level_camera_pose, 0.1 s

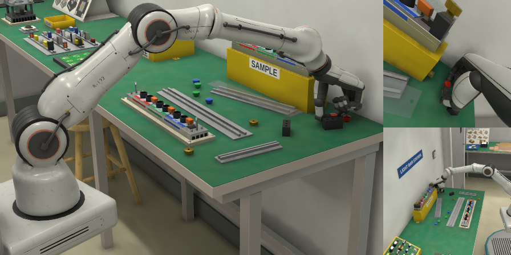R 388 687 1632, 3 100 2, 85 -4 52, 8, tips 25 44 155, 25 86 157, 9 62 105, -14 57 94, -30 55 84. Base. Camera 688, -1 39 92, 100 3 0
R597672658503600502585496552008t500500500i500500500m500500500r500500500l500500500 B500500500

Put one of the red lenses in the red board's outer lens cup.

R597671658503600502585496552000t500505498i501495497m500500495r500500496l501500496
